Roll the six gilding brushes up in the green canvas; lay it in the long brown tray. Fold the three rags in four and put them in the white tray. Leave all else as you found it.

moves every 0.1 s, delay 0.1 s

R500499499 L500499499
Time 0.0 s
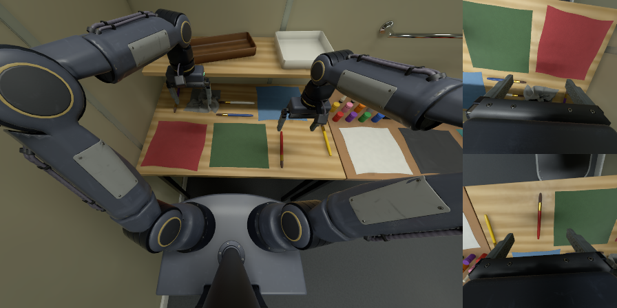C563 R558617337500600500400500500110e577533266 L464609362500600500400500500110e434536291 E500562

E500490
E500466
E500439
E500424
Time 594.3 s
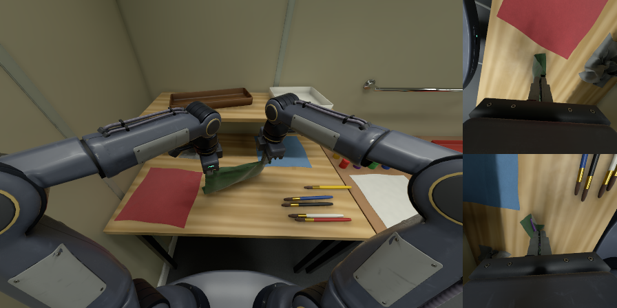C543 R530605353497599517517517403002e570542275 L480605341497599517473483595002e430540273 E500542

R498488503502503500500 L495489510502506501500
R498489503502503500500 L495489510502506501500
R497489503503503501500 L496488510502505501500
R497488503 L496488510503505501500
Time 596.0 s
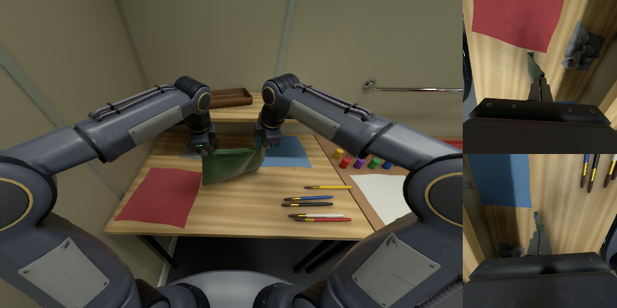C543 R528593357498597524508524403002e569541275 L476594352498597524492476597002e431541275 E500542

L501499499
hold
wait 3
R500501496500501500500 L500502496500501500500
R500503492500502500500 L499504492500502500500
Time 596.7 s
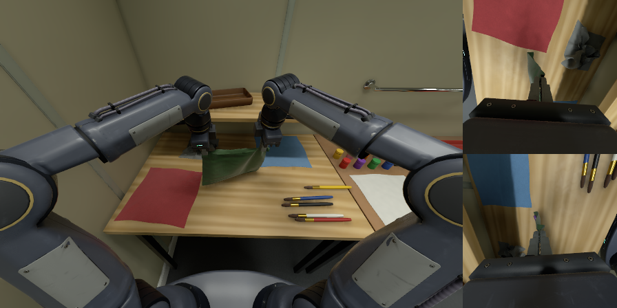C543 R528594356498597524507524403002e569541275 L476594352498597524492476597002e431540275 E500542

R500505487500503500500 L499506488500504500500
R500508483500504500500 L500508485500505500500
R500510481500504500500 L500511483500505500500
R500511481500504500500 L500512482500504500500
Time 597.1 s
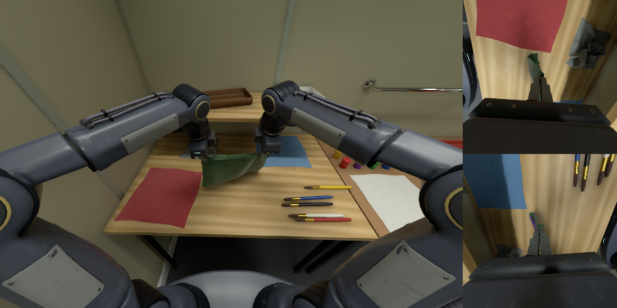C543 R528597350500597524502524403002e571540270 L476598346499597524499476597002e428540270 E500542

R500512481500503500500 L500512481
R500513479499502500500 L500514480499501500500
R500513479 L500514481
R500514480499500500500 L500514481499500500500
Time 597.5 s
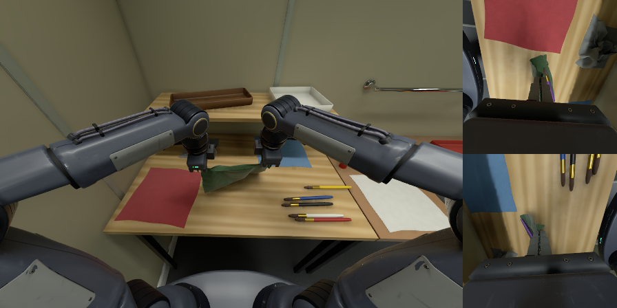C543 R528603342500597523499523403002e573540264 L476604338500597524501476597002e425539265 E500542

R500515479499500500500 L500514480498500500500
R500515479 L500515480
R500515480499500500500 L500514481
R500515480498500500500 L500515481499500500500
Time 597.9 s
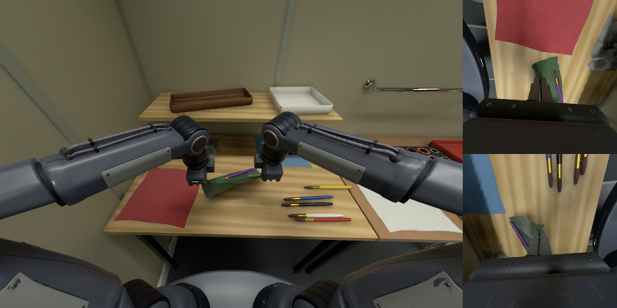C543 R528610333500598522499522402002e575539259 L476611330500598522501478598002e424539261 E500542

R500514481 L500514482
R500514483499500500500 L500513484498500500500
R500514483499500500500 L500513484
R500514483498500500500 L500513484
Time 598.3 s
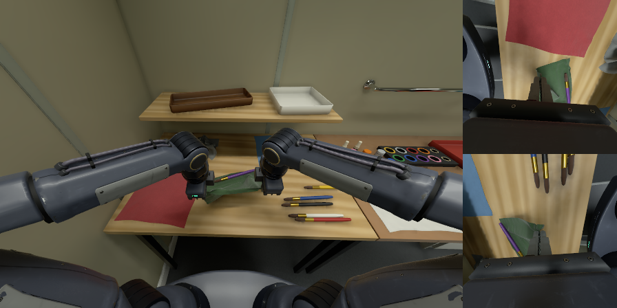C543 R528615327500598521499521402002e576540256 L476616324500598520500480598002e423539259 E500542

R500514484 L500513484499501500500
R500513484499500500500 L500513484498500500500
R500513484498500500500 L500513485498500500500
R500513485 L500512486
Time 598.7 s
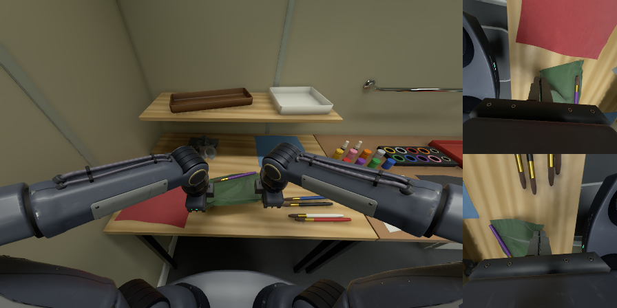C543 R528622319500598518499518402002e577540253 L476623317500598518501482598002e422540256 E500542

R500513487498500500500 L500512487499500500500
R500512487 L500512487498500500500
R500511488499500500500 L500512488
R500510489499500500500 L500511489499500500500
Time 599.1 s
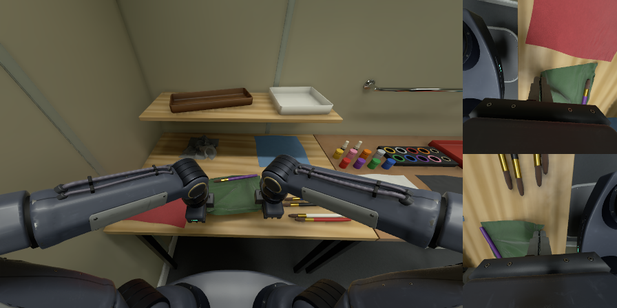C543 R528628314500599516499516401002e577540252 L476628312500599516501484599002e421540256 E500542

R500510489498500500500 L500510490498500499500
R500510489498500500500 L500509490
R500510491498500501500 L500509491498500500500
R500509491498500500500 L500509491
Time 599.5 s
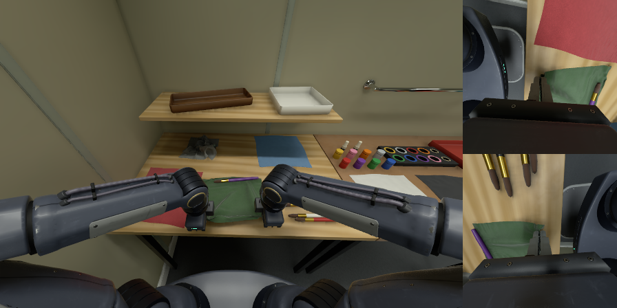C543 R528632310500599514499514401002e577540252 L476632308500599514501486599002e421540255 E500542

R500508492498500500500 L500508492498500500500
R500508493 L500508493
R500508494498500500500 L500508494498500500500
R500506495 L500507495
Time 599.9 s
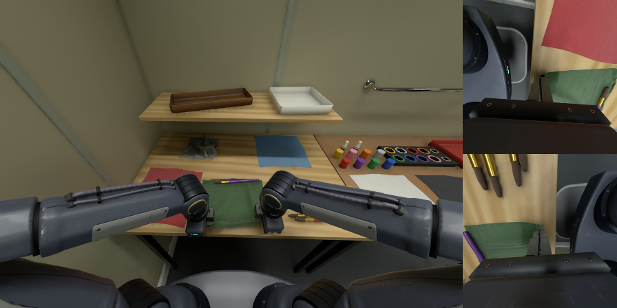C543 R528636307500599511499511401002e577540253 L476636305500599511501489599002e422540257 E500542

R500505496499500500500 L500505496499500500500
R500505497 L500504497499500500500
R500504498499500500500 L500503498
R500502498 L500503499499500500500
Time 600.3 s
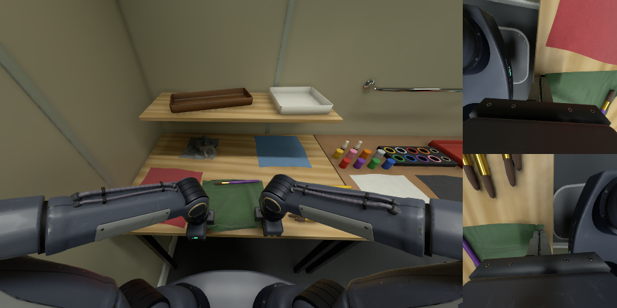C543 R528638306500600509499509400002e576540255 L476638304500600509501491600002e422539258 E500542

R500501498
L500500499
hold
L500500499
hold
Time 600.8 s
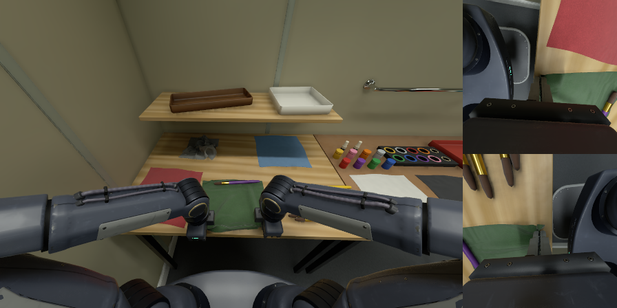C543 R528639306500600509499509400002e576540255 L476639304500600509501491600002e423539259 E500542

hold
R500500500500500500519 L500500499500500500519
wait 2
R500499499
hold
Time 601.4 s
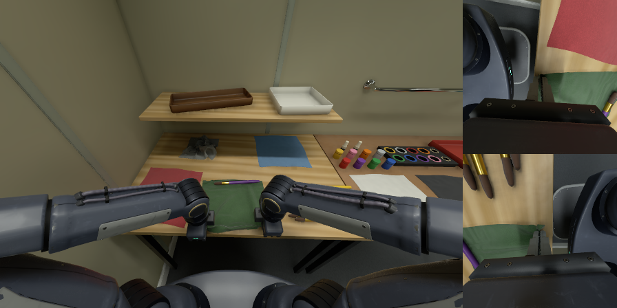C543 R528639306500600509499509400005e576540255 L476639304500600509501491600013e423539259 E500542

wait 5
L500499500
R500498499 L500497499
R500497499499500500500 L500496498499500500500
R500494498 L500493498
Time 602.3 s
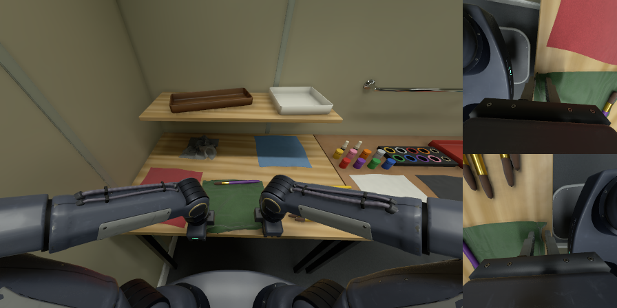C543 R528638306500600509499509400021e576540255 L476639304500600509501491600021e423539258 E500542

R500492498498500500500 L500491499498500500500
R500489498 L500489499498500500500
R500488501498500500500 L499488499498500500500
R498484508497500500500 L495486501498500500500
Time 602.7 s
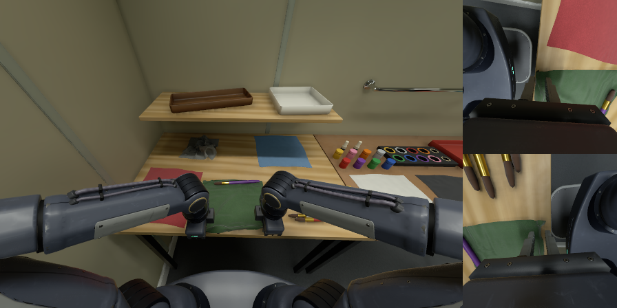C543 R528635305500600506499506400021e577540253 L476634304500600506501494600021e422540256 E500542

R496482517497499500500 L490484504498500500500
R494484527497499500500 L485483509498500500500
R492488535497499500500 L481484510498500500500
R489493540498499500500 L478486512498500500500
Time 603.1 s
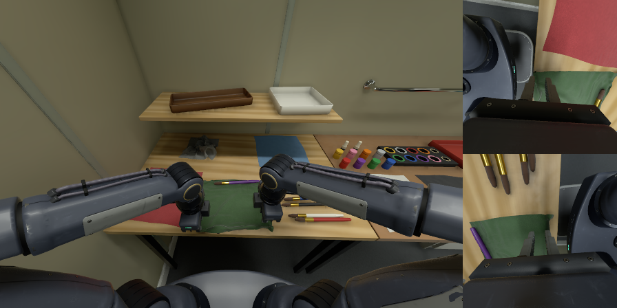C543 R526628314500600502500502400021e574540262 L471628306500600503501497600021e420540252 E500542

R486498543499499500500 L478488512498500500500
R484501545500499500500 L479492512
R483502547501498500500 L480495512
R483502544 L481497512
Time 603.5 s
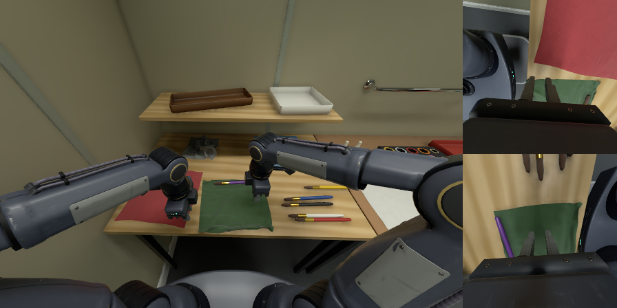C543 R520627333500600499502499400021e566542280 L462623312501600500501500600021e419540250 E500542

R485502539501499500500 L482498511
R488502529501499500500 L485498509
R492503519 L488498507
R495504513500499500500 L492499505
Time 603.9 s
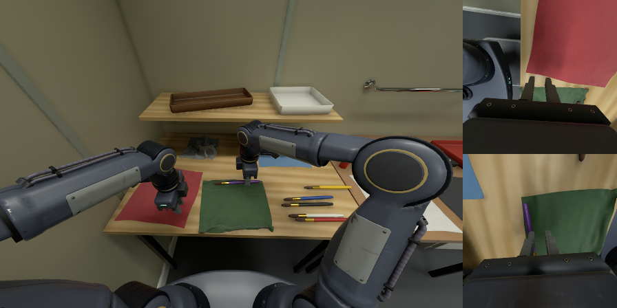C543 R514628349500600500504500400021e561546291 L455623316500600500501500600021e419540250 E500542

R496506510 L495500503
R497507508
R498507505
R499507503
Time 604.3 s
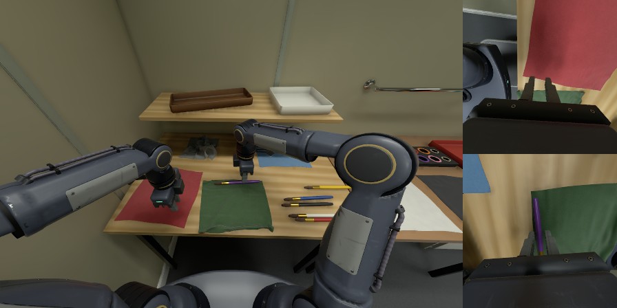C543 R512631353500600499505499400021e558549295 L453623318500600500501500600021e419540250 E500542

R499506502
R500504500 L500499499
R500502499
hold
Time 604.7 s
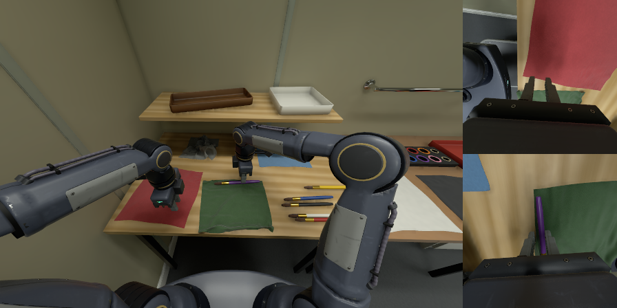C543 R512634354500600500505500400021e558549296 L453623318500600500501500600021e419540250 E500542

hold
hold
R501500498
R501501498
R500503497
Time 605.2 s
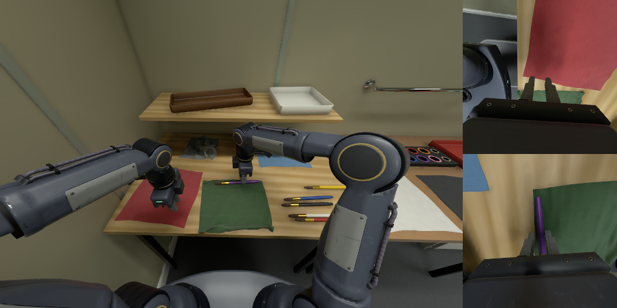C543 R512634354500600500505500400021e558549296 L452623318500600500501500600021e419540250 E500542

R500504497
R500504497501499500500
R501504498
R500504499e497500500
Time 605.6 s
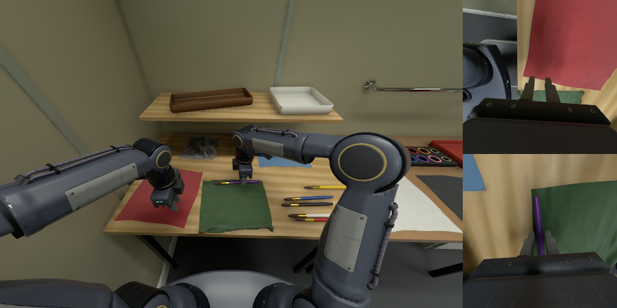C543 R512636353500600500506500400021e558549296 L452623318500600500501500600021e419540250 E500542

R500505500e496500501
R500504499
R501503499
hold
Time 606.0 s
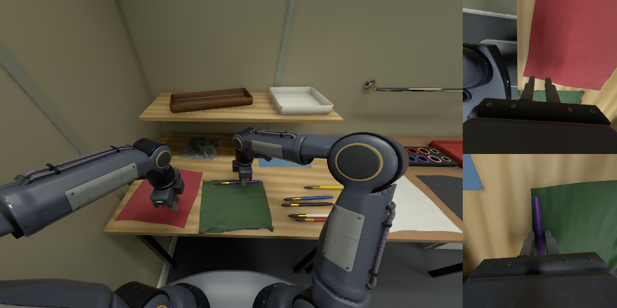C543 R509640355500600500506500400021e554551298 L449625319500600500501500600021e416542252 E500542

R500501500
hold
hold
hold
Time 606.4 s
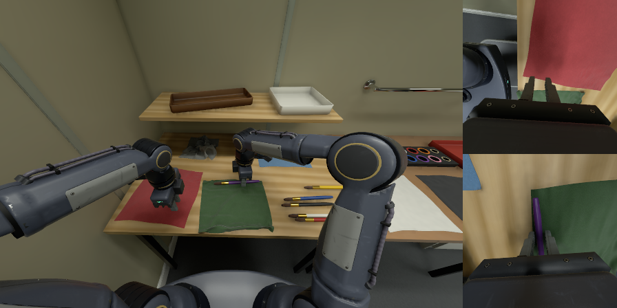C543 R512638353500600500506500400021e557549296 L452623318500600500501500600021e419540250 E500542

R501499499500500500497
hold
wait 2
R500499499500500500497
hold
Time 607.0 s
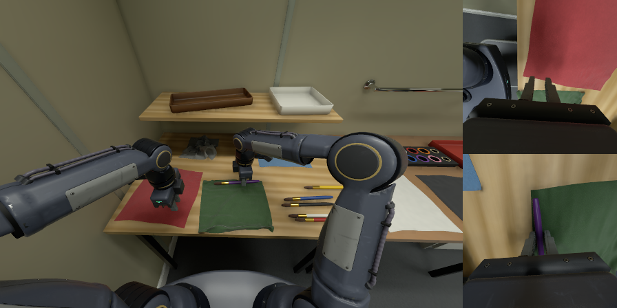C543 R512638353500600500506500400015e557549296 L452623318500600500501500600021e419540250 E500542

R500500499500500500497
R500500499
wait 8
R501500499
hold
hold
hold
R500499499500500500496
R500497499500500500505
R500495499
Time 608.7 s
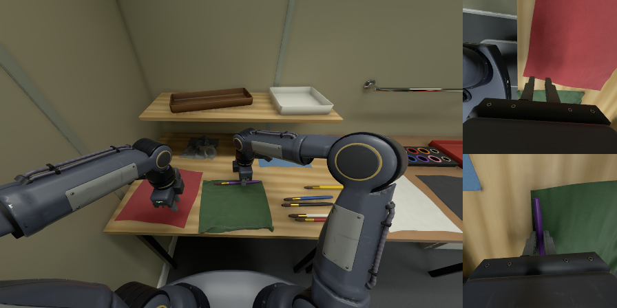C543 R512638353500600500506500400014e557549296 L452623318500600500501500600021e419540250 E500542

R500493498
R500493497
R500493496
R499494495500501500500
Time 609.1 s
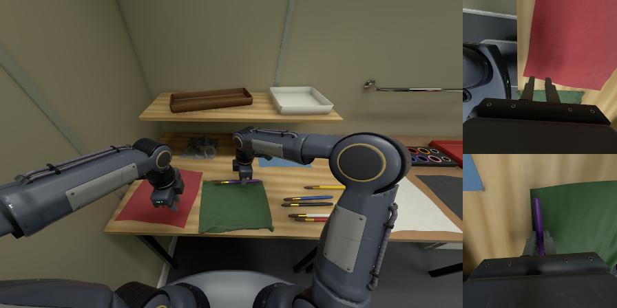C543 R512636352500600500506500400013e558548295 L452623318500600500501500600021e419540250 E500542

R499495494
R499495492500501500500
R499496492
R499497493
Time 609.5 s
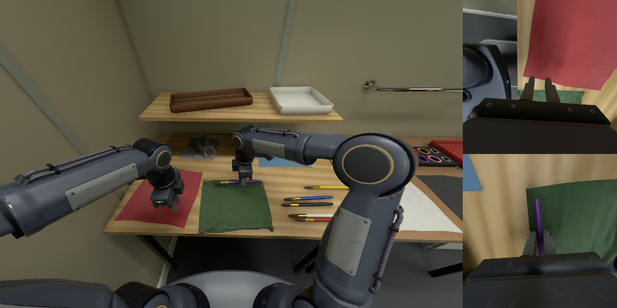C543 R512634350500600500504500400013e558547293 L453623318500600500501500600021e419540250 E500542

R499498495
hold
hold
hold
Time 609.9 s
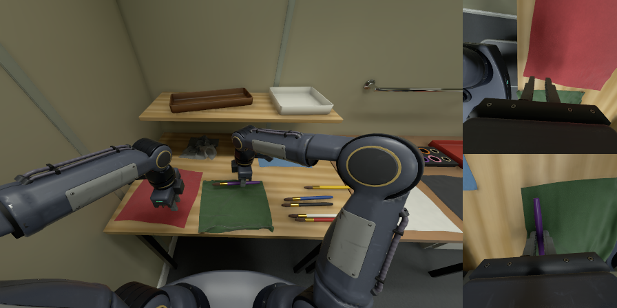C543 R511633348500600500504500400013e558547292 L452623318500600500501500600021e419540250 E500542

R500499496500501501500
R499499492
R499500487500501500500
R498500484
R498500484500502500500
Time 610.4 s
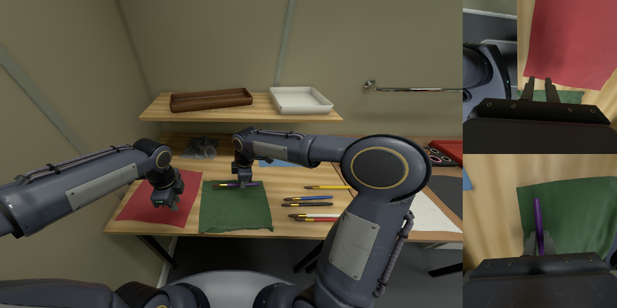C543 R511634344500600500503500400013e559545289 L452623318500600500501500600021e419540250 E500542

R497501484
R498501485500501500500
R498501487500501500500
R499502489
